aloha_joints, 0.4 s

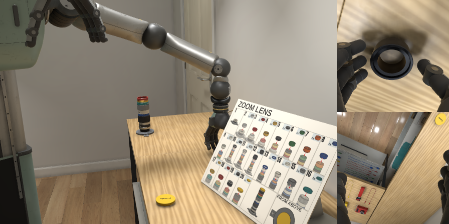R joints 135 -2 -115 82 -71 48 81, 515 45 1348, 0 0 -100, 0 100 0, 126, tips 0 -75 145, 23 74 147, 0 74 147, -23 74 147. L joints 20 72 -40 53 -64 -2 -124, 349 702 885, 0 0 -100, 100 -9 0, 70, tips 0 44 145, 23 -44 146, 0 -44 146, -23 -44 147. Torso joints 922. Base. Camera 1231 -270 1363, -75 61 -24, 64 77 -5
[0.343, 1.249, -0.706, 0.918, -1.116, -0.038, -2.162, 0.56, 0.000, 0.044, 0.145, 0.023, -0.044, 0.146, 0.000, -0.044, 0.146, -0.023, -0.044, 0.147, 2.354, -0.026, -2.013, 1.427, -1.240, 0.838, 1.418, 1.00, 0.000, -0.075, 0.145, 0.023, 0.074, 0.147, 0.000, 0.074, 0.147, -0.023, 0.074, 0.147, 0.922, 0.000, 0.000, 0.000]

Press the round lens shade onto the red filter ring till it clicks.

[0.351, 1.229, -0.715, 0.888, -1.102, -0.042, -2.180, 0.50, 0.000, 0.040, 0.145, 0.023, -0.040, 0.146, 0.000, -0.040, 0.146, -0.023, -0.040, 0.147, 2.355, -0.026, -2.013, 1.429, -1.240, 0.838, 1.419, 1.00, 0.000, -0.075, 0.145, 0.023, 0.074, 0.147, 0.000, 0.074, 0.147, -0.023, 0.074, 0.147, 0.922, 0.000, 0.000, 0.000]
